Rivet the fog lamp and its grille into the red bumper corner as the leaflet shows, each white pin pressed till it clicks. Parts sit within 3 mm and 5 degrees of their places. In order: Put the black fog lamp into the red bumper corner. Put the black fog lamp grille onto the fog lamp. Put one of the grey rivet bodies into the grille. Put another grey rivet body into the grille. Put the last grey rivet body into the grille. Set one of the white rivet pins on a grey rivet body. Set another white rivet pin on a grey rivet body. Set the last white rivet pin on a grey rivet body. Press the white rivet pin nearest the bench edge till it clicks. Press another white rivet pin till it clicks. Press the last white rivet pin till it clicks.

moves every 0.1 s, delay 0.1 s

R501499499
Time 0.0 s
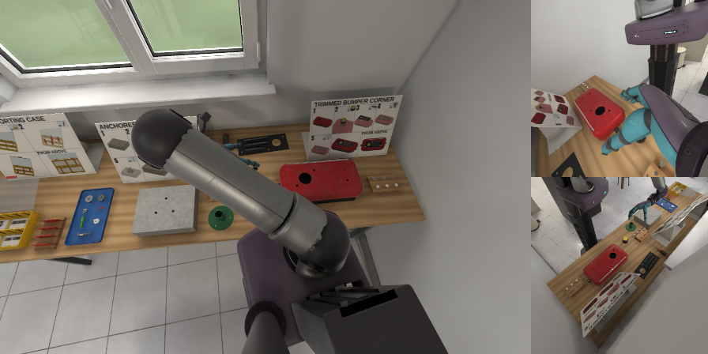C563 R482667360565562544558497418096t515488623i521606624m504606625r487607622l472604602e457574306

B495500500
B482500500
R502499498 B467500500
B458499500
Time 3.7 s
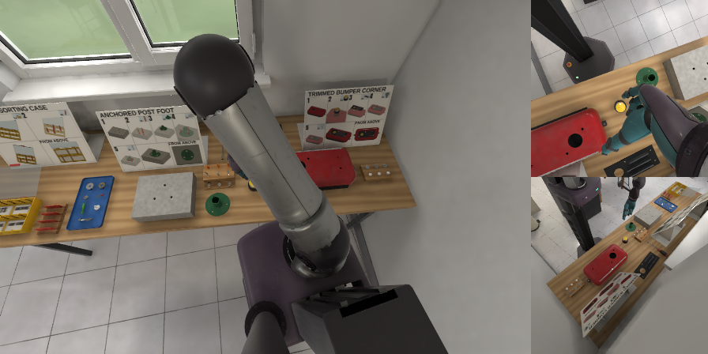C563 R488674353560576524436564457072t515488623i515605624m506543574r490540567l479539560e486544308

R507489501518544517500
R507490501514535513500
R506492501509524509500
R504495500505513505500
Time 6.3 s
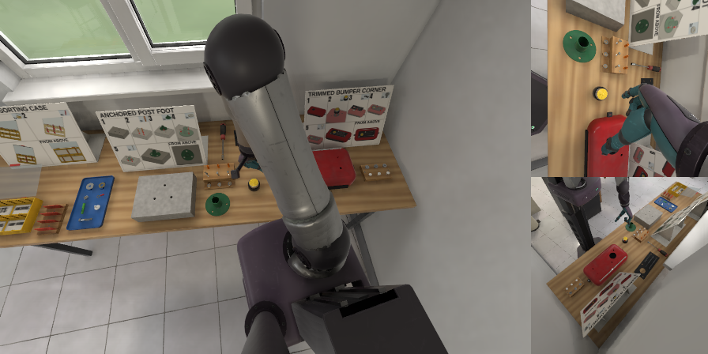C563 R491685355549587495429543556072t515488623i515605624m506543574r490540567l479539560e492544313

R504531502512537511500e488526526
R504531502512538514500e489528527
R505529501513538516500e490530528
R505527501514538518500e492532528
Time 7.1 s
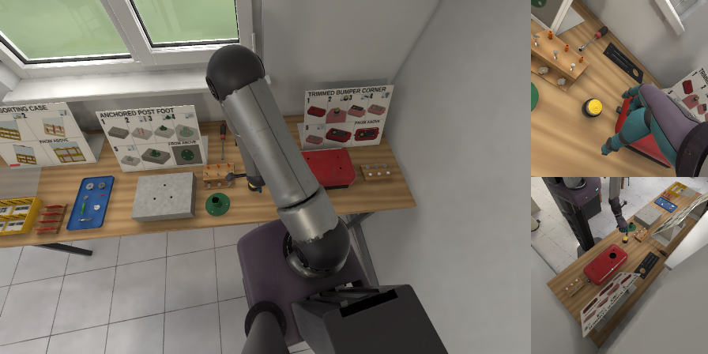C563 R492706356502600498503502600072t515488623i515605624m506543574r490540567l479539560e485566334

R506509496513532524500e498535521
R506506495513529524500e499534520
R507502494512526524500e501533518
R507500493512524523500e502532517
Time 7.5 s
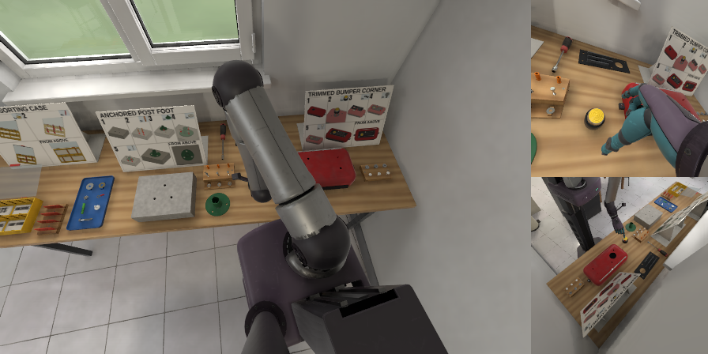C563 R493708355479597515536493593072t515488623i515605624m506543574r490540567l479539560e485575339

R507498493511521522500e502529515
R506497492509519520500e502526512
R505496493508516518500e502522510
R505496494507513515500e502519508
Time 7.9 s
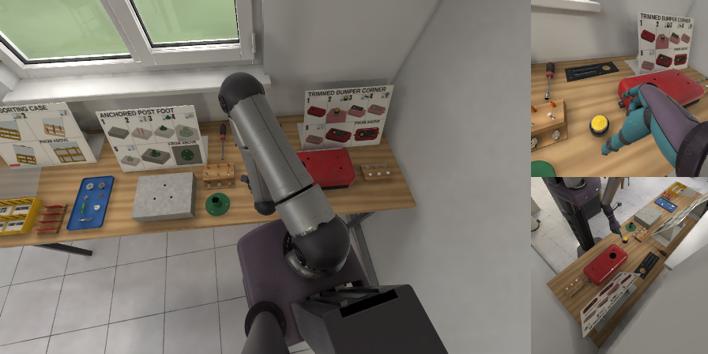C563 R494707353460584536562496578072t515488623i515605624m506543574r490540567l479539560e486587345

R505496495506510512500e502516506
R504497496504507509500e501511504
R502497497502504506500
R501498498501502504500
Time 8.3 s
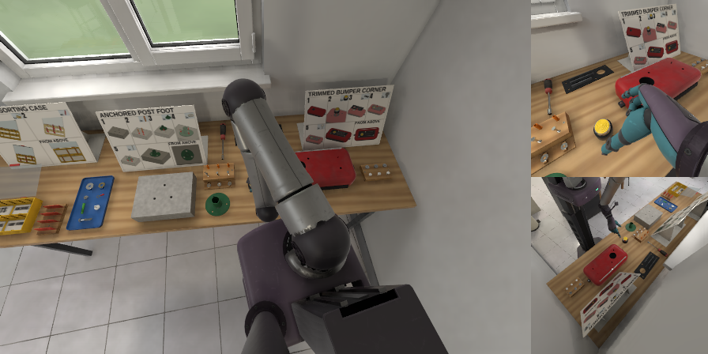C563 R495705353455577545570499572072t515488623i515605624m506543574r490540567l479539560e486592347

hold
hold
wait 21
R498507502t500502501i500496501
R495515506t500512502i500482502
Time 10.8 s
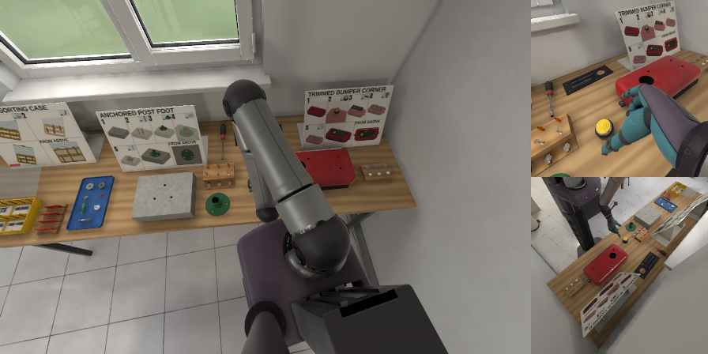C563 R494705352454576545570500571072t515488623i515605624m506543574r490540567l479539560e486592347

R490525511t500512501
R487530514500499500500t500513500i500488500
R486534515
R486534515
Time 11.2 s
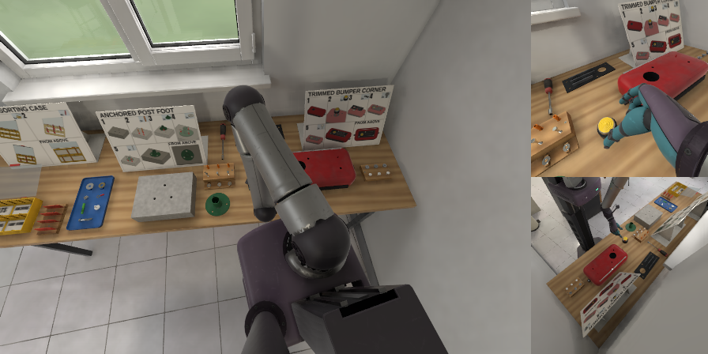C563 R491714356453576545570500571047t515503627i515587625m506543574r490540567l479539560e485600348

R488532512t500503498
R490527510t500503500i500493500m500500499r500500499
R493522506i500500501m500501500
R496517505i500502500m500500501
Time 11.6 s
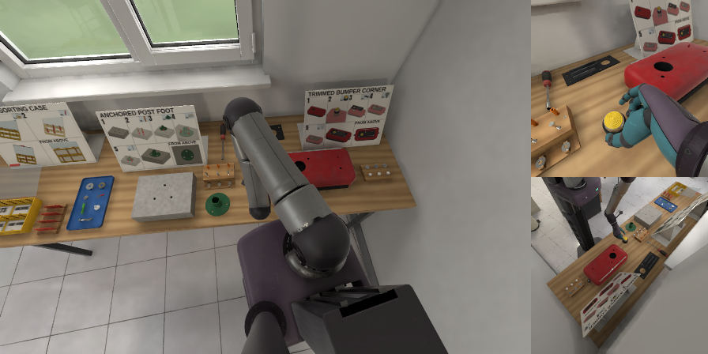C563 R487724360453576545570500572043t515506624i515585625m506543574r490540566l479539559e484607349

R498511503m500500501
hold
hold
R501500499
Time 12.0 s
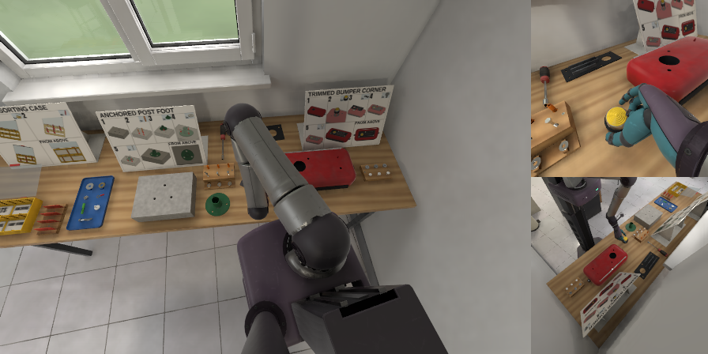C563 R485729362453576545570500572043t515507624i515587625m506544575r490540566l479539559e484611349

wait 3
R502498499t500505500i500494500
Rt500511500i500488500
Rt500511500i500488500
Rt500510500i500489500
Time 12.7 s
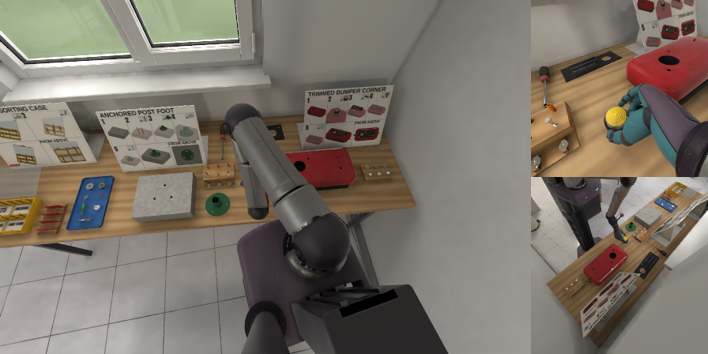C563 R485729362453576545570500572032t515514625i515578625m506544575r490540566l479539559e484611349

Rt500508500i500495500
Rt500504499i501493499m500500499
Rt501512498i502486497m500500497r500500497l500500498
Rt502519496i503479495l501500497
R501498500i502480495m500500497r500500497
R501489500t501522495i502477494m500500497r500500497l501501497
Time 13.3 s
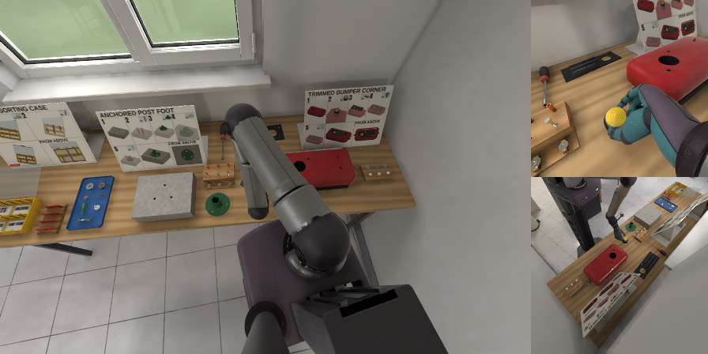C563 R485729362453576545570500572026t515518625i516574625m506544572r490540563l479539557e484611349

R501478499m500500497r500500497
R501466499m500500497r500500497l500500498
R502459499m500500497r500500497l500500498
R506455501
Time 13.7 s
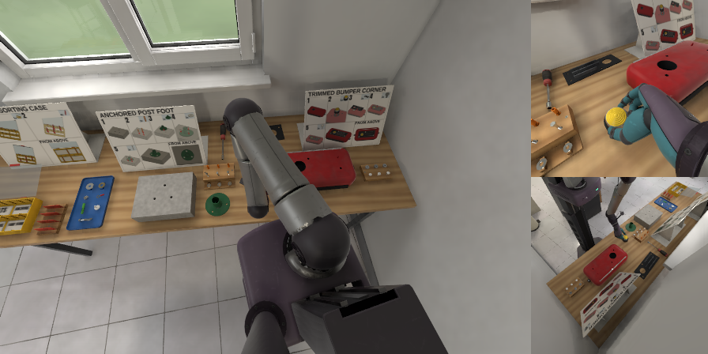C563 R485721362453576545570500572025t515518624i514574625m506544568r490540560l479540554e485601348

R513457502500499500500m500500497r500501498l500501498
R528466507500498500500
R543477511501497500500m500500497e525479506
R556489514501496500500m500501498r499501499l500501499
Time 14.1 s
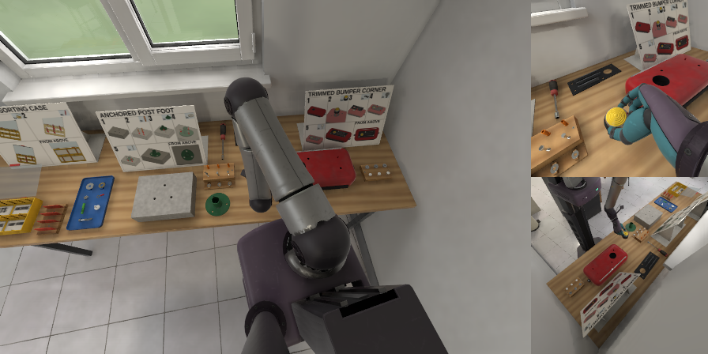C563 R491707363453576544569500573025t515518624i514574625m506544565r491540558l479540552e491588349

R562496515501495500500
R565500516500495500500
R565501516500496500500r500502499
R565501516500496500500e543506513
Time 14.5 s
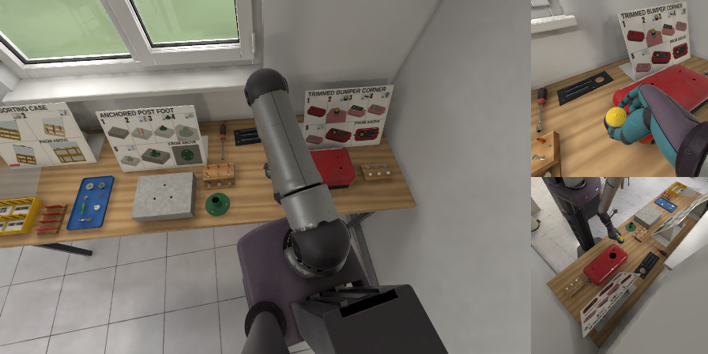C563 R512706369451576542564500576026t515518624i514574625m506545563r490541557l478541551e505589354

R564501516500496500500e542507510
R565501516500495500500e543508508
R564501515500496500500e543508506
R562500515500496500500e541507504
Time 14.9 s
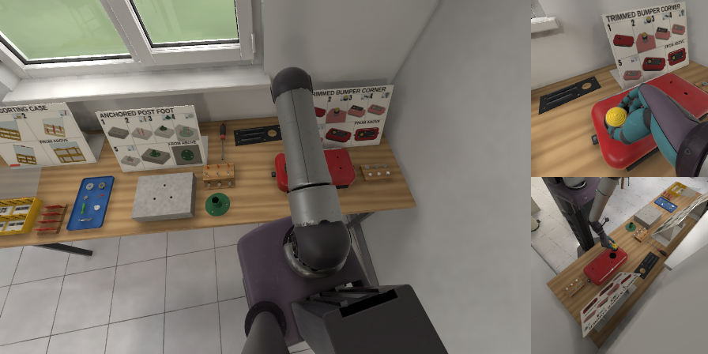C563 R534707375448576539560500580026t515518624i514574625m506545563r490543556l478541551e520591357

R557500514500496500500e538507502
R546500511e529507501
R533500507500498500500
R518500504
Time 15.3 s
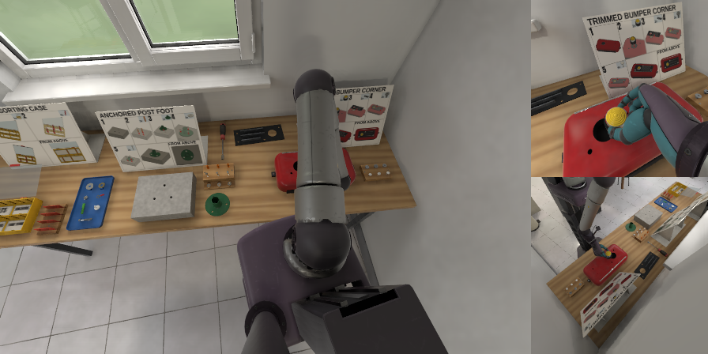C563 R552707379446576537557500582026t515518624i514574625m506545563r490543556l478541551e531594358

hold
R502499500
hold
hold
hold
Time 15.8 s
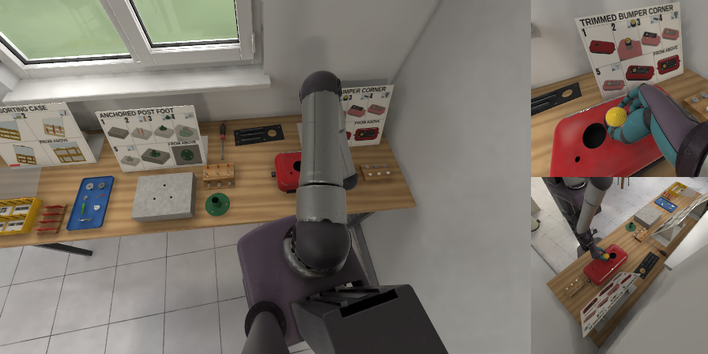C563 R555707380446576536556500583026t515518624i514574625m506545563r490543556l478541551e532594358

hold
R499499499
R498499499t500522495
hold
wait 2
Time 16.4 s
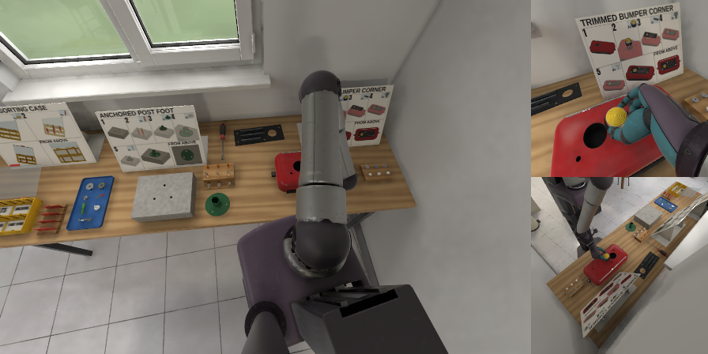C563 R555707380446576536556500583026t515518624i514574625m506545563r490543556l478541551e532594358

R491500499
R482500500
R471501500
R468501500
R469503500e477499500
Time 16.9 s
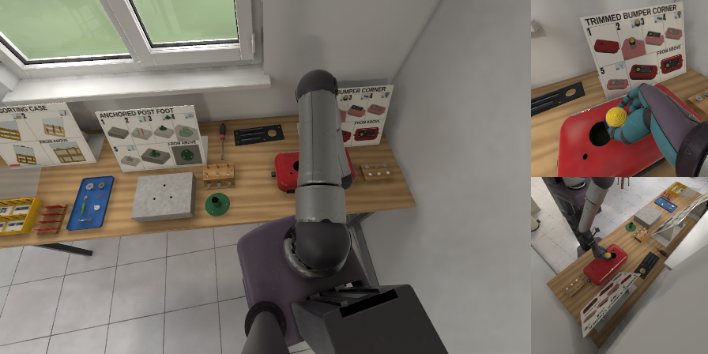C563 R548707380446576537556500583026t515518624i514574625m506545563r490543556l478541551e527593358

R474504500
R482507500
R490510499
R497511499
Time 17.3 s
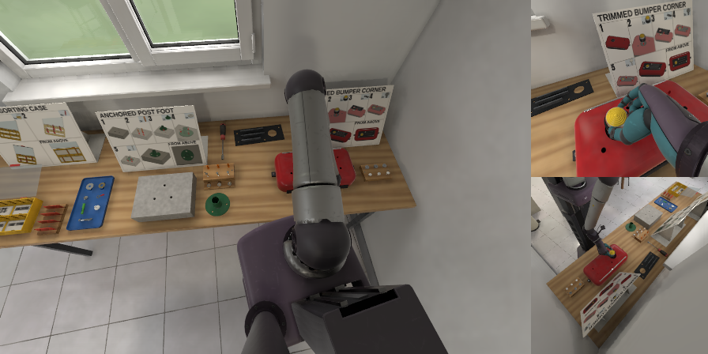C563 R540709381446576536556500583026t515518624i514574625m506545563r490543556l478541551e522594358

R500512499
R500514499
R500516499
R500518499
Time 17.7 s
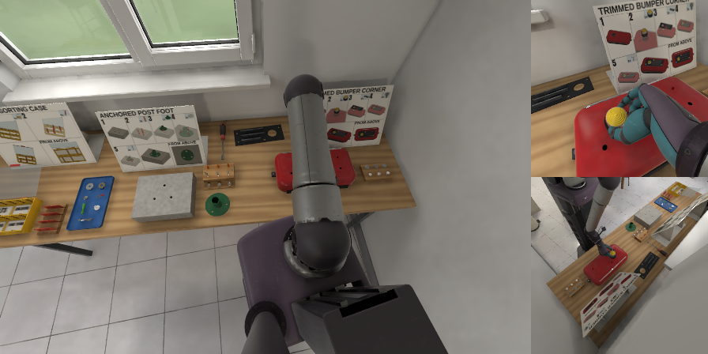C563 R539714381446576537556500583026t514519624i514574625m506545563r490543556l478541551e523599359

R500516499
R500511498
hold
hold
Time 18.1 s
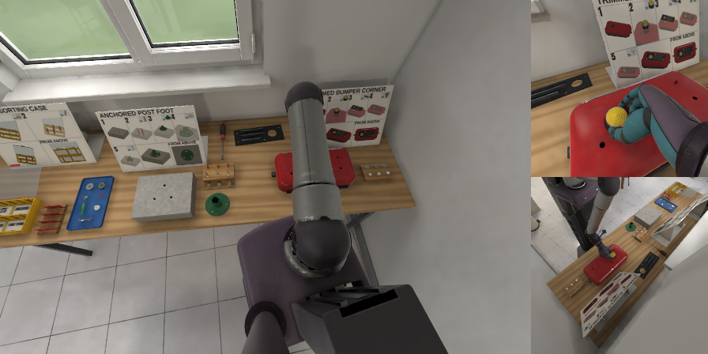C563 R539719381446576537556500583026t515519624i514574625m506545563r490543556l478541551e524603359

hold
R500499499
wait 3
Rt499513498i502485497
Rt500502500i500497500
Rt500498500i500502500
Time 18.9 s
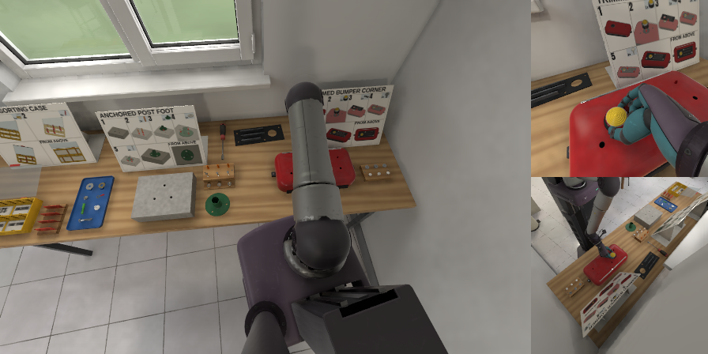C563 R540719381446576537556500583026t515519624i514574625m506545563r490543556l478541551e524603359

Rt500496500i500504500
Rt500494500i500506500m500500502r500499501l500499501
Rt500494500i500507500m500499506r500497503l500499504
Rt500497500i500503500m500500506r500498506l500499503
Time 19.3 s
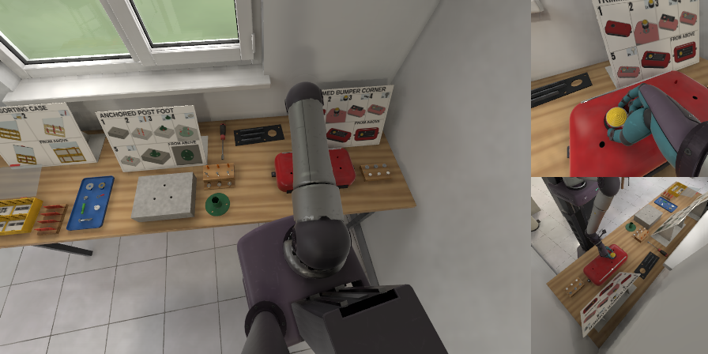C563 R540719381446576536556500583035t515513625i514581626m506544566r490541557l478540553e524603359

Ri501501500m500500506r500500505l501499506
R500496500500499500500t500495500i501504500m500500505r500500503
R500487500500496499500m500499504r500500502l501499504
R497479504500493499500i500504500r500500502
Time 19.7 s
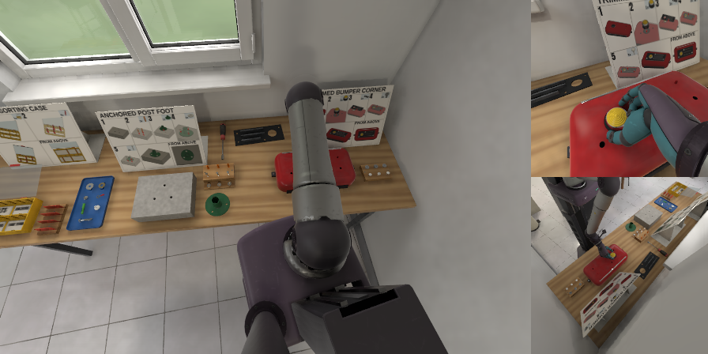C563 R539718381446576536555500583041t515508625i515585626m506544573r490540563l479539558e524602359

R490477515500490498500m500500501r500500502
R481481528500487498500t500492500i500508500m500500501r500500502
R471488541500485498500i500508500r500500502e479483495
R465494549500484498500e478490496
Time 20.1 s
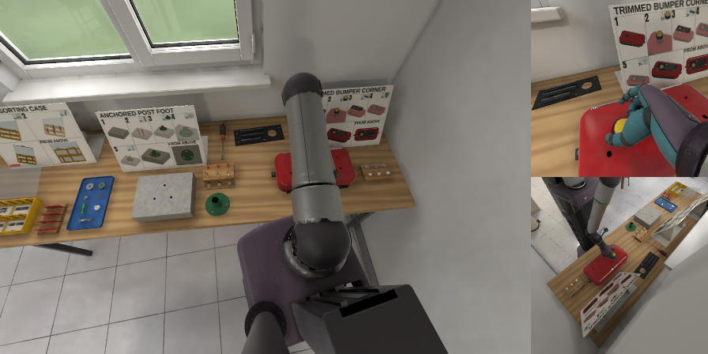C563 R534711389443577528543499590052t515501625i515592626m506543574r490540565l479539559e520594358

R462497554500484498500e480497497
R462498555500484498500e485500498
R462498554500484498500e488504499
R462498554500484498500e489508500
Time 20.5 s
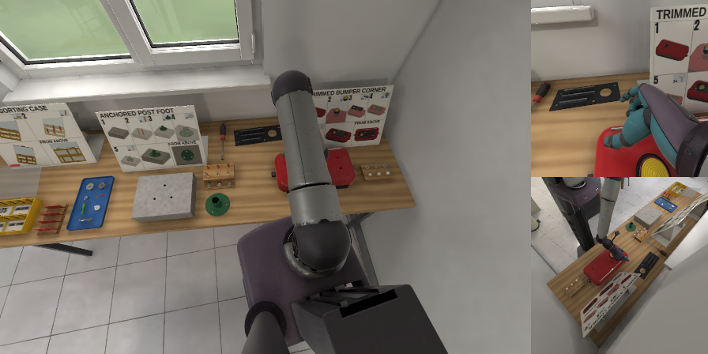C563 R520711407440579516524499597054t515500625i515594626m506543574r490540566l479539559e514593357

R461498554500484497500
R461498554500484497500
R462498554500484497500
R463500553500484498500
